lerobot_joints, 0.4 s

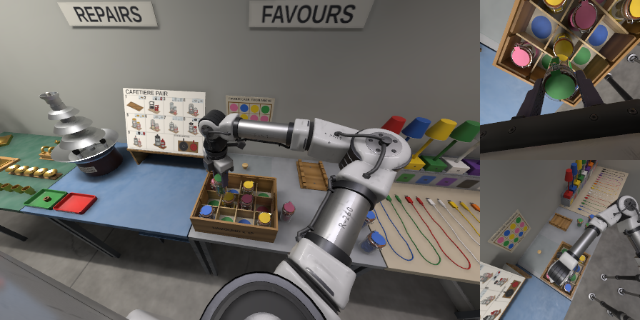R joints 30 107 -85 119 -72 86 122, 596 215 968, 0 0 -100, -55 -84 0, 49. Torso joints 616. Base. Camera 250 26 1414, 70 23 -67, 31 -95 0
{"j1.pos": 30.5, "j2.pos": 107.5, "j3.pos": -85.0, "j4.pos": 118.9, "j5.pos": -72.2, "j6.pos": 86.0, "j7.pos": 121.7, "grip.pos": 44, "t1.pos": 615.6, "forward.pos": 0.0, "left.pos": 0.0, "turn_left.pos": 0.0}

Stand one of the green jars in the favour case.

{"j1.pos": 22.2, "j2.pos": 107.4, "j3.pos": -87.6, "j4.pos": 114.0, "j5.pos": -73.0, "j6.pos": 85.2, "j7.pos": 126.6, "grip.pos": 35, "t1.pos": 615.4, "forward.pos": 0.0, "left.pos": 0.0, "turn_left.pos": 0.0}
